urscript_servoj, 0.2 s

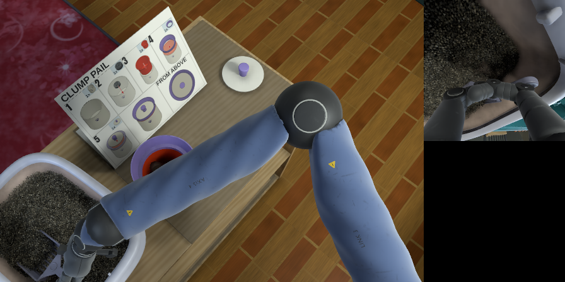R joints 115 16 -116 104 -37 10 44, 765 186 97, 15 47 -87, -77 60 20, 0, tips 0 -2 164, 15 -24 120, -15 33 179. Torso joints 532. Base. Camera 444 -28 1173, 30 -26 -92, -65 -76 0
servoj([2.0157, 0.2875, -2.0311, 1.8183, -0.6446, 0.1753, 0.7708])
rq_move(255)
set_thumb([0.000, -0.002, 0.164])
set_index([0.015, -0.024, 0.120])
set_middle([-0.015, 0.033, 0.179])
set_torso([0.532])
set_base([0.000, 0.000, 0.0000])

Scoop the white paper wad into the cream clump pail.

servoj([2.0053, 0.3133, -2.0407, 1.8412, -0.5984, 0.0405, 0.7135])
set_thumb([0.000, 0.003, 0.162])
set_index([0.015, -0.023, 0.121])
set_middle([-0.015, 0.018, 0.174])
set_base([0.000, 0.000, 0.0001])
